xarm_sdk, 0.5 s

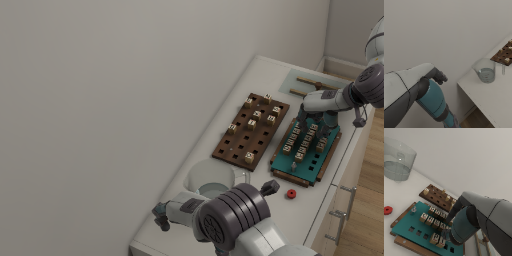R 594 29 77, 10 3 -99, 98 17 10, 10, tips 21 36 153, 23 79 155, 9 54 85. L 536 571 308, 0 1 -100, -100 0 0, 119, tips 22 14 152, 30 -130 154, 6 -130 154. Camera 138 923 1242, 48 -45 -75, -76 -64 -9
right.set_servo_cartesian([594.1, 28.5, 77.0, 174.2, -0.7, 99.7])
right.set_gripper_position(72)
right.move_thumb(21.3, 36.4, 152.8)
right.move_index(23.5, 79.5, 154.7)
right.move_middle(9.0, 54.3, 85.2)
left.set_servo_cartesian([536.3, 570.6, 307.7, -179.9, 0.4, -90.1])
left.set_gripper_position(850)
left.move_thumb(21.5, 13.7, 151.9)
left.move_index(29.9, -129.7, 153.6)
left.move_middle(5.8, -130.2, 154.5)

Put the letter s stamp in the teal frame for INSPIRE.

right.set_servo_cartesian([703.4, 2.5, 76.9, 175.3, -0.4, 101.5])
right.set_gripper_position(82)
right.move_thumb(21.4, 36.3, 152.8)
right.move_index(23.4, 79.7, 154.7)
right.move_middle(8.0, 54.1, 92.4)
left.set_servo_cartesian([536.9, 570.3, 307.8, -180.0, 0.5, -90.1])
